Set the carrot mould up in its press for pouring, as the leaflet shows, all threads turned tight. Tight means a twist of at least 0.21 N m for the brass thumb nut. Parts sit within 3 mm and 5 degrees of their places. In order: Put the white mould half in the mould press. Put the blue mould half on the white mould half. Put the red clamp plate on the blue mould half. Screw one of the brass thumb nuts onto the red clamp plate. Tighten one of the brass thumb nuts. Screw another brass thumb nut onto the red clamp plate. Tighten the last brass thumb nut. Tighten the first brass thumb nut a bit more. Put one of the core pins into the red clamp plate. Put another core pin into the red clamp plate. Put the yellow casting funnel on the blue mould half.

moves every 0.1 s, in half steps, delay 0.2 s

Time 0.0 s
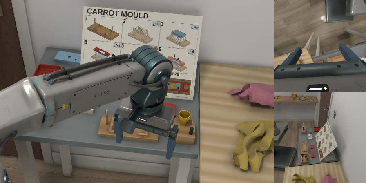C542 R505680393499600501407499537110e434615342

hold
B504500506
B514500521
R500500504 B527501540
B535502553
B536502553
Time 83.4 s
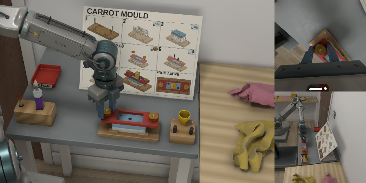C542 R479735472500600500562500579039e397644469

R502500500500388500500e528454463
R502498500500388500500
R500500500500388500500e532458461
R500500500500388500500
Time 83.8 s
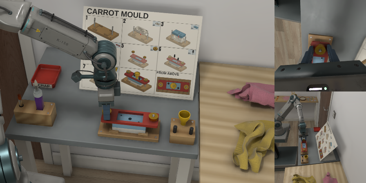C542 R479735472500600500483500598039e402634461

R500500500500388500500e534464460
R500498500500388500500
R500500500500388500500e534472462
R500500500500388500500
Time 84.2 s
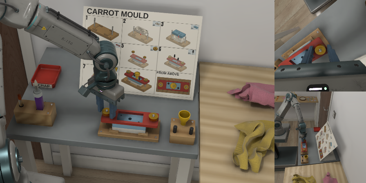C542 R479735472499600501410499544039e411623450

R500500500500388500500
R500500500500388500500e529482469
R500500500500388500500
R500500500500388500500
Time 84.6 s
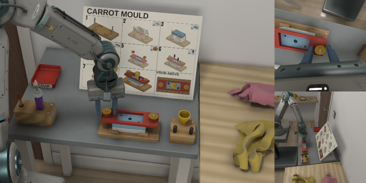C542 R478734472498600501407499462039e419618443

R500500498500388500500e524488476
R500500498500388500500
R498500500500396500461
R500500500502436500500
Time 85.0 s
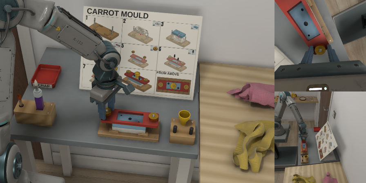C542 R478734472498600500456499410039e423617438

R500500500500476500500
hold
hold
R500500500500502500500
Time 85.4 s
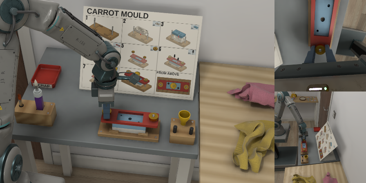C542 R478734472498600500506500400027e426615435

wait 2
R500500500500548500500e485504512
R500500500500596500500
R500500500500616500500
R500500500500618500500e473510527
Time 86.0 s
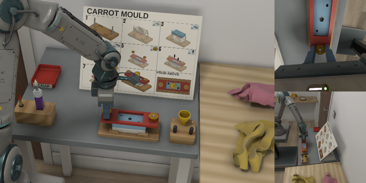C542 R478734472498600500492500400027e425616436

R500500498500618500500
R500500498500616500500e467516531
R500500498500616500500
R500500498500616500500e463522536
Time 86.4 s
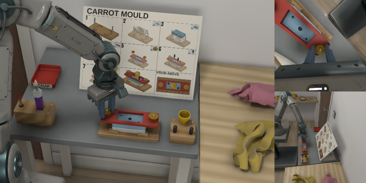C542 R478735472498600501418499442027e420618442

R500500498500616500500
R500498498500616500500e460530542
R500498498500618500500
R500498498500618500500
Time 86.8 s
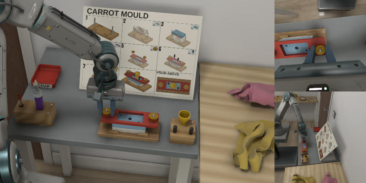C542 R479735472499600501403499524027e412622449

R500498498500616500500e462544544
R500498498500616500500
R498498498498616500500
R498498498498616500500e470552543
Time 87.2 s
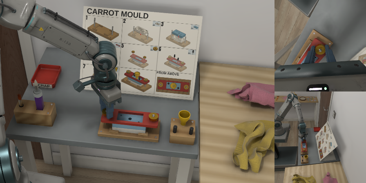C542 R479735472500600501456499590027e404630458

R498498498500616500500
R498498498500618500500e476556541
R498498498500618500500
R498498498500616500500e483556534
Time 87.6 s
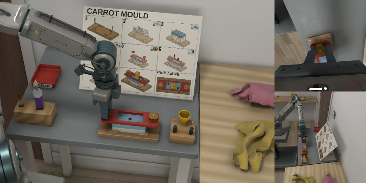C542 R479735472500600500540500591027e398641467

R498498498500616500500
R498498498500616500500
R498498498500616500500e492550525
R498498498500618500500
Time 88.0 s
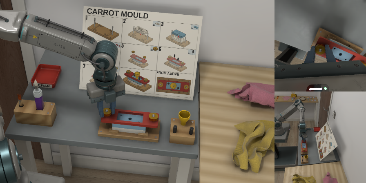C542 R479735472500600500596501528027e394653475

R498498498500618500500e496550522
R498498498500618500500
R498498500500616500500
R498498500500608500500e499538514
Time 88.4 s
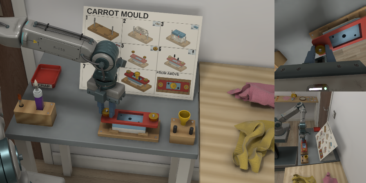C542 R479735472499600500577501436027e392665481

R498498500500570500500
hold
hold
hold
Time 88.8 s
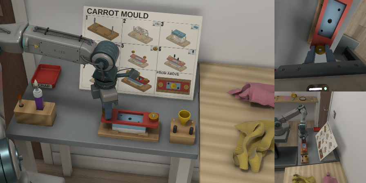C542 R479735472499600500524501403027e392671483

R498498500500530500500
R498498500500554500500
R498498500500540502500e503514506
hold
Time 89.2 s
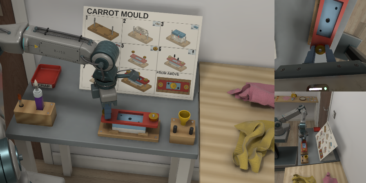C542 R479735472499600500516501401027e392671483

R500498500500504500500
hold
R500498500500502500512
hold
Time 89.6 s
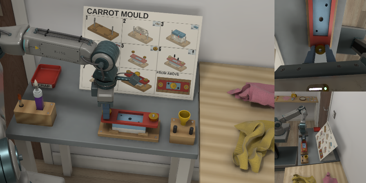C542 R479735472498600500499500400027e392674484

hold
hold
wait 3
R500500498
hold
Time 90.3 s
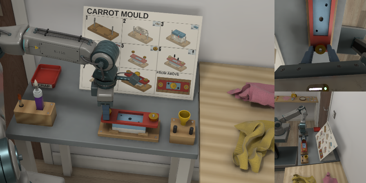C542 R479735472498600500498500400039e392673484

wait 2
R500482500
R502464500500498500500
R512458497500486500500
R526464495500470500500
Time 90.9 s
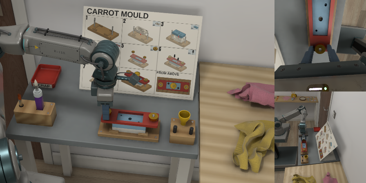C542 R479733472498600500498500400039e392673484

R542470496500452500500e542468496
R554478495500436500505e554468497
R564486494500426500500e562464496
R567492491500420500500e568464493
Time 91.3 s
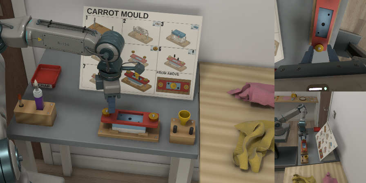C542 R486725471498600500525501403039e400664482

R569498491500418500500e567468491
R570500493500418500500e569470487
R570504493502418500500e569476487
R567510491502422500500
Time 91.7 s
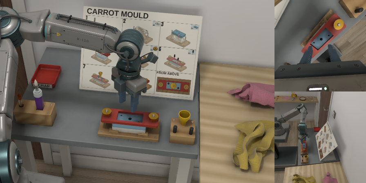C542 R500724469498600500575501434044e415657480

R558518492500430498500
R548524495500442498500
R530534497500462500500e532510501
R516540498500482500500
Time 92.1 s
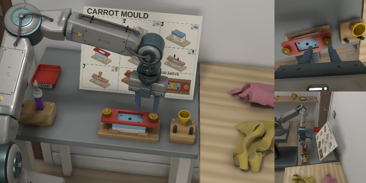C542 R513727468499600500599501483044e428654477

R506536499500494500500
R500526500502498500460
R500512500502500500460
R498504500500500500470
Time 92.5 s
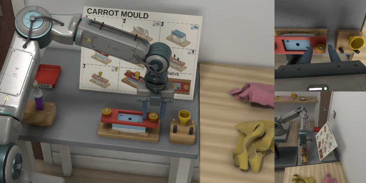C542 R517734467498600500600502496044e431657478

R498502500
hold
hold
R498502500500532500500
R498502500500564500500e495524513
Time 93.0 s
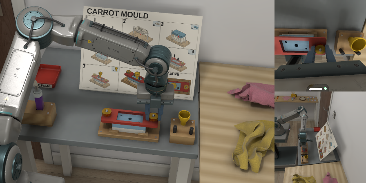C542 R517735467499600500600501497027e432657478

R498502500500576500500
R498502500500572500500
R498502500500546500500
R498502500500520500500
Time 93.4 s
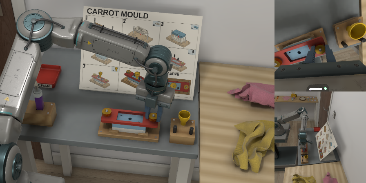C542 R517735467499600501590501456027e431660480

hold
hold
R498502500500504500512
hold
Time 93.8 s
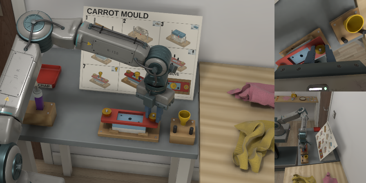C542 R517735467499600501583501445027e431662481

hold
hold
hold
hold
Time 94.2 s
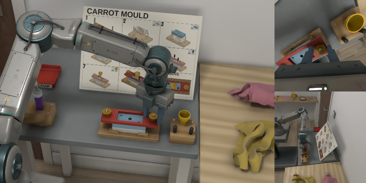C542 R517735467499600501582501443039e431662481

R500484500
R502468500500498500500e498494498
R508460497498494500500e506490495
R520466494498486500500
R539474488500474500500
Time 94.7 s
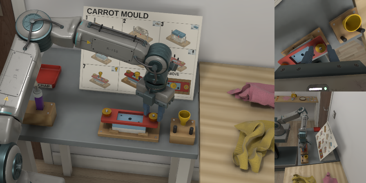C542 R517731467499600501583501444039e431660480

R557484482500460500485
R576492476500448500500e572496477
R586500473500442500500e582504474
R584506474500444500500
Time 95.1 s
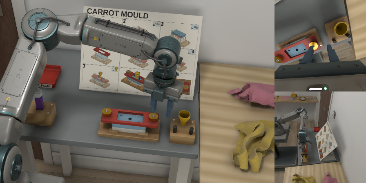C542 R524726465499600500592501460032e438658477

R572508477500448500500
R555506483500460498500
R539506488500472498500
R520504494
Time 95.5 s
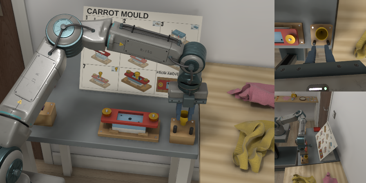C542 R543727459499600500600501505024e457659469

R506502497500496500500
hold
hold
R500516502
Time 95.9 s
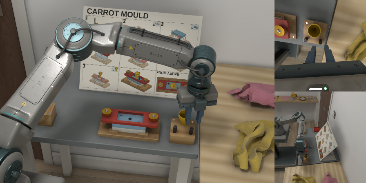C542 R547728457500600500599500514024e460659468

R503534506e505522510
R502544504
R502542502
R500532500
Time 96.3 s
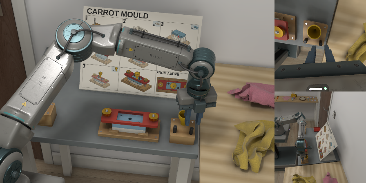C542 R547732458500600500599500514024e460662470

R500520500
R500510500
hold
hold
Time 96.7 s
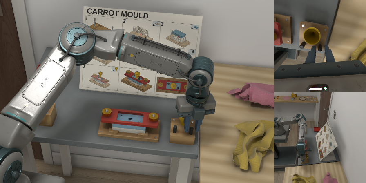C542 R547738458500600500599500514024e461664470

R498500500500500500476
hold
hold
hold
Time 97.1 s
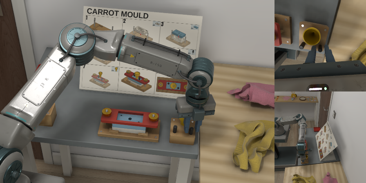C542 R547739458500600500599500513011e461664470

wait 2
R500480500
R500462500
R496450498
R488448499e484478498
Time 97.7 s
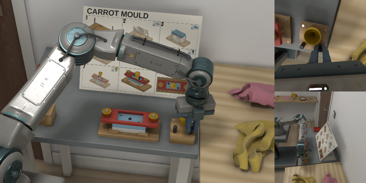C542 R547736458500600500599500514011e460662470

R464446502e462470504
R438448506e440460508
R416456508e421456510
R402466508500500502500e409460511
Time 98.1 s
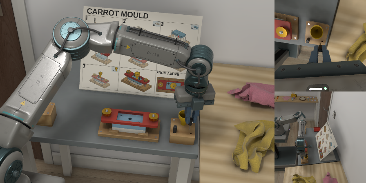C542 R542725459500600500599500514011e452655470

R397480510e403466512
R397496514e402474510
R405516519e410488509
R420528522e424498508
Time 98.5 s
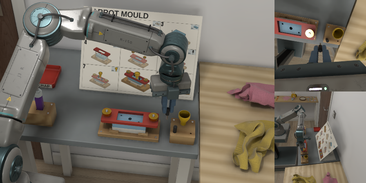C542 R524719461500600501599500514011e437649472

R445526517e450504507
R467520511e472504505
R482514506e486504503
R490508505e492502503
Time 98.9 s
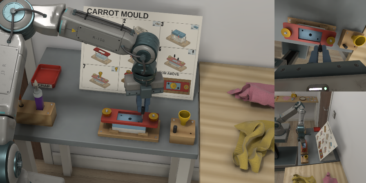C542 R506724465499600500599501514011e419648474

Re496500500
R498502500
hold
hold
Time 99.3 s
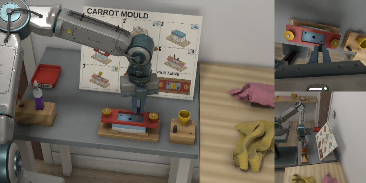C542 R504725466499600500599501514011e418648474

R504508502
R508516503
R506520503
R502520502
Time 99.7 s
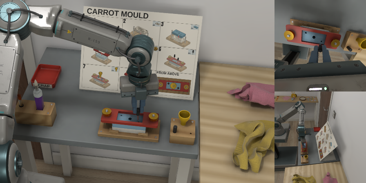C542 R504726466499600500599501514011e419648475

R500520500
R500520500
R500520500
R500518500
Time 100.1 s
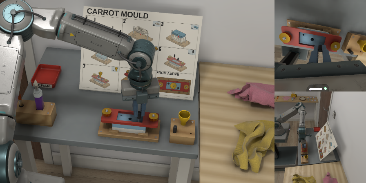C542 R505731467499600500599501514011e420650476

R500516500e503514508
R500514500
hold
hold
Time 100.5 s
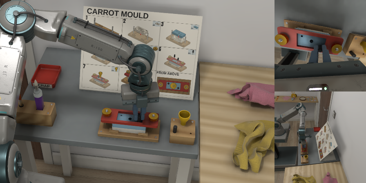C542 R505735466499600500599501514011e421653477

R500504500498500500510
R500504500498500500509
R500502500500500500500
hold
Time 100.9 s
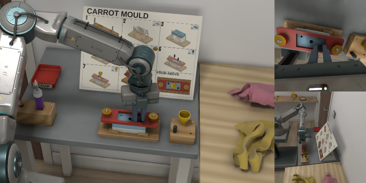C542 R505736467499600499599501514021e421653477

hold
hold
R500480500
R504462498500502500500
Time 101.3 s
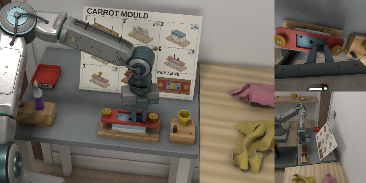C542 R505736467499600499599501514020e421653477

R516458496500508500500
R529466493500516500504
R549478489500526500500
R563488486500532500500
